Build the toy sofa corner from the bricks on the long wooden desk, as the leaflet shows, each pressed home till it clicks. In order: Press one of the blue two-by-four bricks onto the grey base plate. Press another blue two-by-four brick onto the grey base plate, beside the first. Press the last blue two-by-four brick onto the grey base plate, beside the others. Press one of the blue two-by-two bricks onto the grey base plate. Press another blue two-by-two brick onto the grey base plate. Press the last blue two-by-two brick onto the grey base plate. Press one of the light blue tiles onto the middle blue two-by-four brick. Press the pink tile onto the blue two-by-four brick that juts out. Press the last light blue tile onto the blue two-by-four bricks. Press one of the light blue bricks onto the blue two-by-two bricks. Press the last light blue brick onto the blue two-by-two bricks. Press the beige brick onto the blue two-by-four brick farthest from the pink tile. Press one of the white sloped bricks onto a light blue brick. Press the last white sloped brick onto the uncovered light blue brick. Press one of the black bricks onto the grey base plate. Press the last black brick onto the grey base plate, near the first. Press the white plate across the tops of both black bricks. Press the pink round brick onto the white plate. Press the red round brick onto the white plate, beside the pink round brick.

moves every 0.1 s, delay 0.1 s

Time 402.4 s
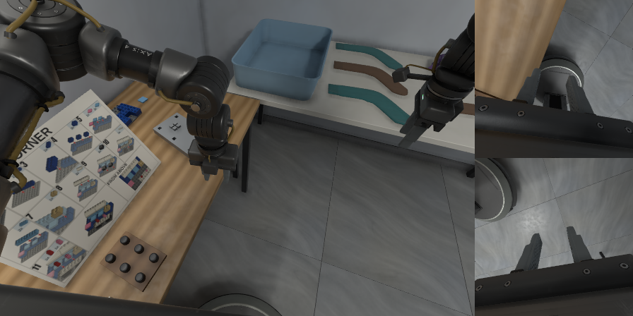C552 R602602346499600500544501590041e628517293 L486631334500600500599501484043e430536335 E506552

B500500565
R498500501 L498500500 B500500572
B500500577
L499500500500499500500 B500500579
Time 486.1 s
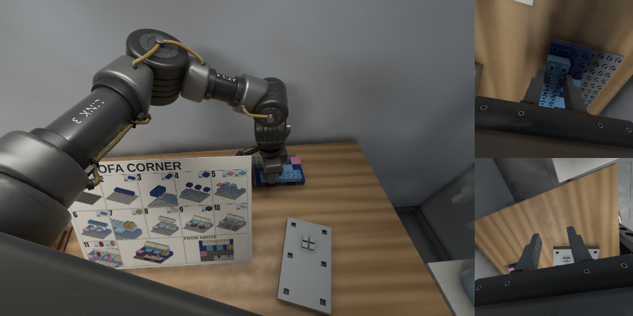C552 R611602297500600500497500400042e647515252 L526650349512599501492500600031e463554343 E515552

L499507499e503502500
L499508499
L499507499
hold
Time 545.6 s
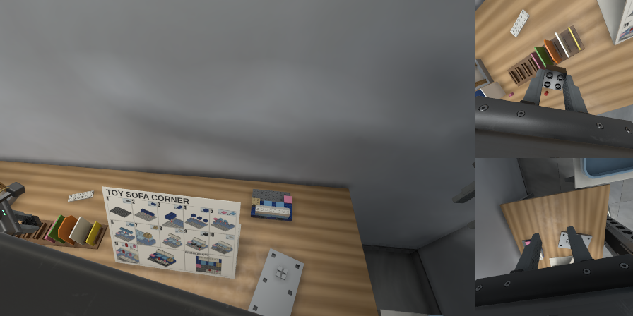C552 R611602297500600500497500400042e647515252 L356652313495595531563527427031e346532262 E515552

L533472555503514500500
L541479552501514499500
L547484549500514499500
L552491545499515499500
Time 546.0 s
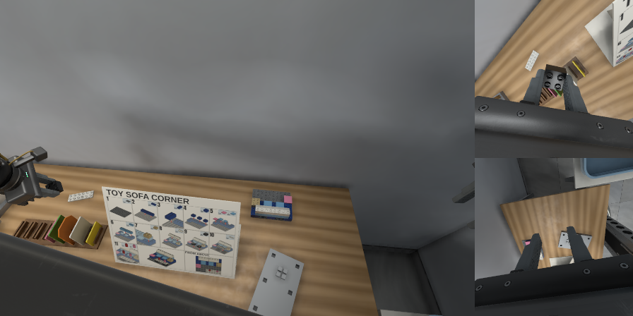C552 R611602297500600500497500400042e647515252 L370641335502594534548529417031e346535266 E515552

L555496541499515499500
L559498537499515499500
L562499533498515499500
L564499527496515501500
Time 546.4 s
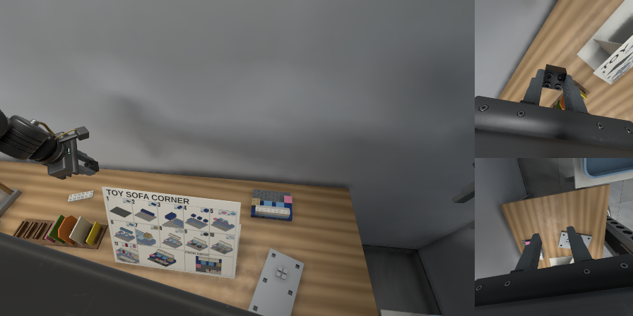C552 R611602297500600500497500400042e648515252 L392639351510594532530528409031e349551281 E515552

L566498520493516502500e535538559
L567497511491516504500e542526562
L567496504490517506500e548508564
L567495496490517507500e553493563
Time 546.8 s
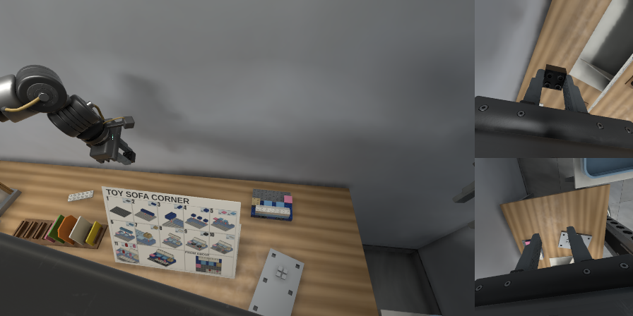C552 R611602297500600500497500400042e648515252 L419638358513597520508519402031e362565303 E515552

L566494490490516508500e557480560
L564492482491515508500e559475553
L562491478493514508500e562471546
L563491476495514506500e566466541
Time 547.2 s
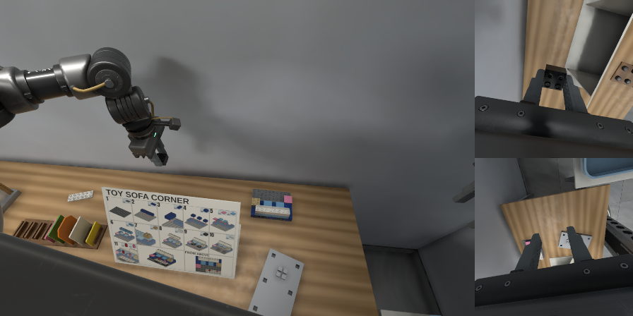C552 R611602297500600500497500400042e647515252 L445636354505600505485506401031e383560327 E515552

Re500501500 L562492476497514504500e566462533
L557493478498513502500e561462524
L548493481499510500500e553465515
L537495485499508500500e542472509
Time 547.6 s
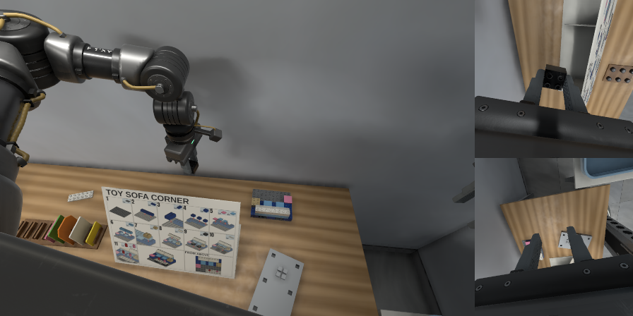C552 R611602297500600500497500400042e647515252 L468633345500600501467501406031e409545341 E515552

L525497490499506499500e530480504
L512499495
L504498499
L499500500500500500500
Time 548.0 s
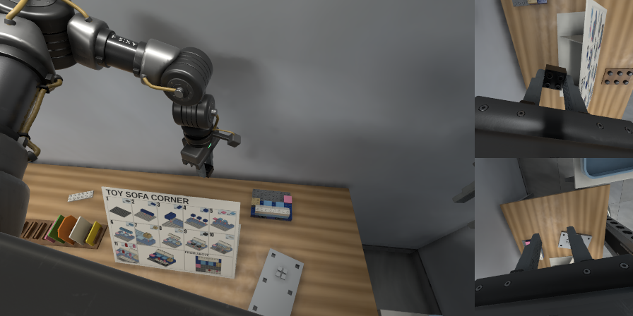C552 R611602297500600500497500400042e647515252 L478632342500600500460500408031e422537344 E515552

L499500500
hold
B500500498
B498500492
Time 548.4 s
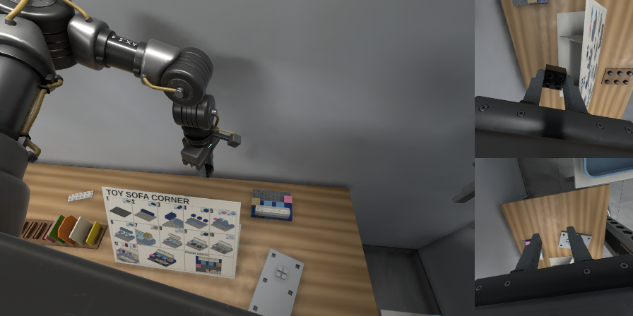C552 R611602297500600500497500400042e647515252 L478632342500600500460500408031e423537344 E515552

B496500483
B493500472
L501499498 B491500461
R502500497 L502499498 B489501452
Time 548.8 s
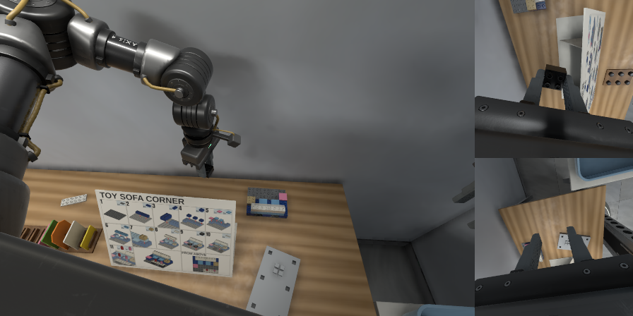C552 R611602297500600500497500400042e647515253 L478632342500600500460500408031e422537343 E515552

R502500497 B487501444
B485501437
B484501430
R499499499 L500500500 B482501422
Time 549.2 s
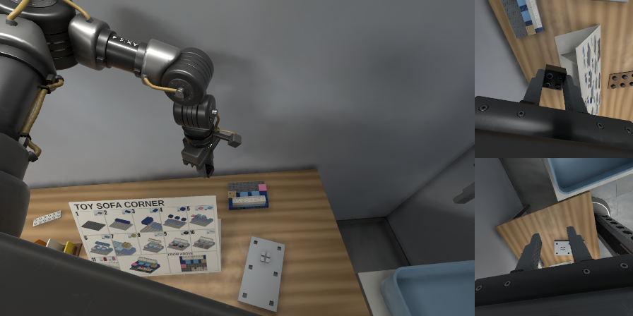C552 R611602297500600500497500400042e647515255 L478632342500600500460500408031e420537343 E515552

B480502417
L501499499 B479502413
B479502409
B479502408
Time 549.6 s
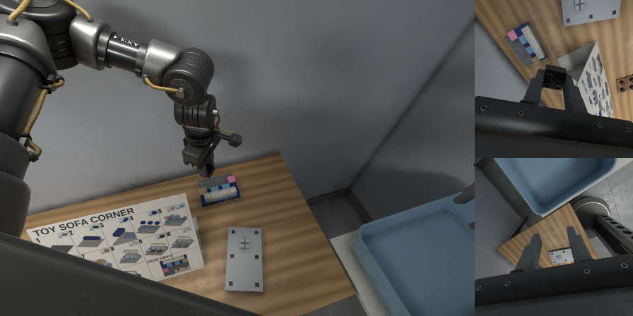C552 R611602297500600500497500400042e647515257 L478632342500600500460500408031e420537342 E515552

R500500499 B478502408
B478502409
B478502410
B479502412
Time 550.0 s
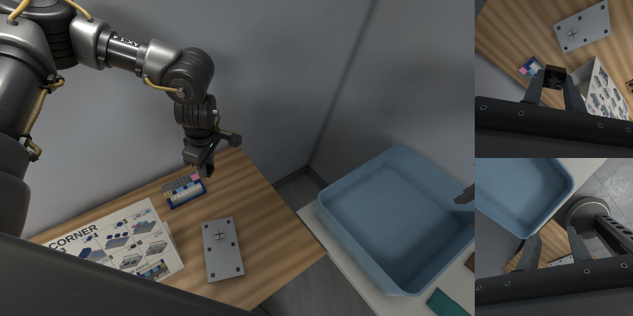C552 R611602297500600500497500400042e647516256 L478632342500600500460500408031e419537343 E515552

R499499500 B480502416
B481502420
B482502427
B484502435
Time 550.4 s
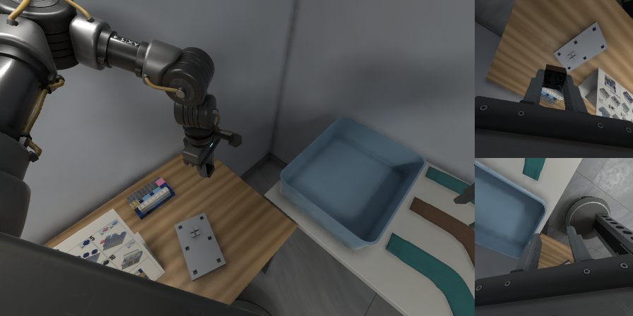C552 R611602297500600500497500400042e647515256 L478632342500600500460500408031e420537343 E515552

L498500500 B486502443
R498500501 B488502452
R498500502 B490501460
B492501470
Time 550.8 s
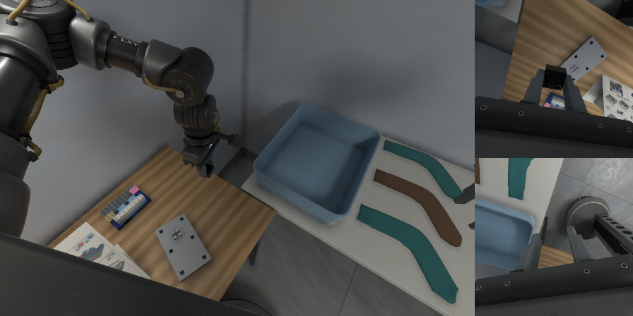C552 R611602297500600500497500400042e647515254 L478632342500600500460500408031e421537344 E515552

B494501479
R499500502 L498500500 B497501488
B499501499
B500501514
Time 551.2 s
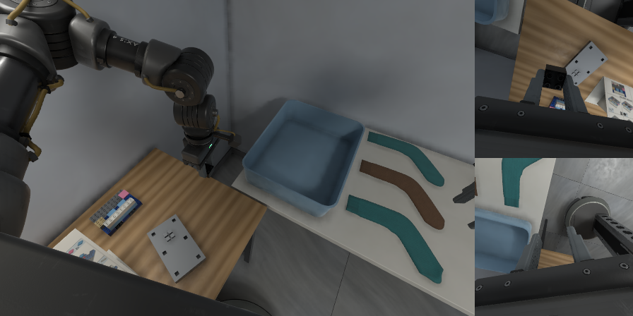C552 R611602297500600500497500400042e647515252 L478631342500600500460500408031e423537344 E515552

B500501531
R498499502 L498501501 B500501548
B500501560
R496499501 L496500500 B500501569
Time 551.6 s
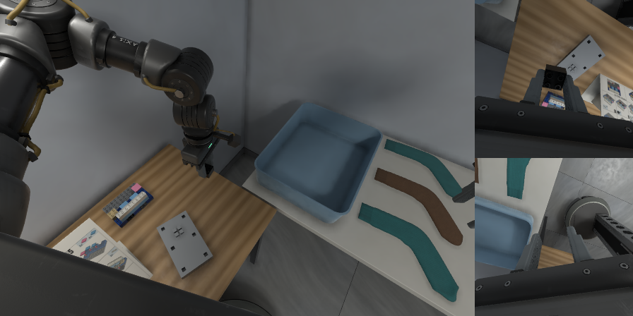C552 R610602298500600500497500400042e647515248 L477632342500600500460500408031e425537346 E515552

B500501573
B500501572
B500501567
B500501558
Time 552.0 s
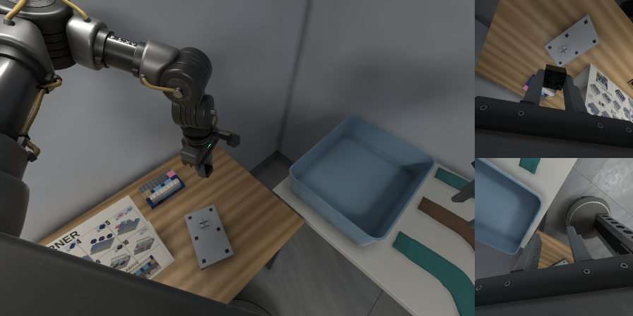C552 R610602297500600500497500400042e648515248 L477632342500600500460500408031e426537345 E515552

B500501545
R501500499 B500501528
R502500499 L502500499
R503500498 L503500499
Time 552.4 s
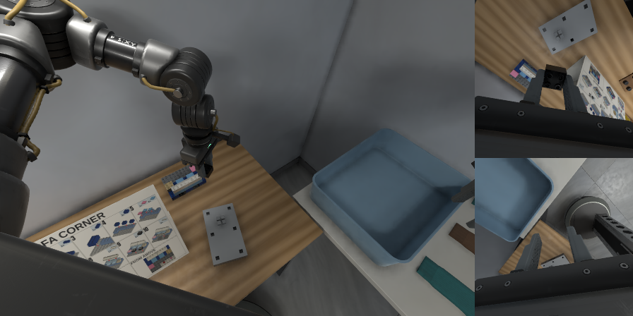C552 R611602297500600500497500400042e648515251 L478632342500600500460500408031e423537344 E515552

hold
hold
hold
L498500501
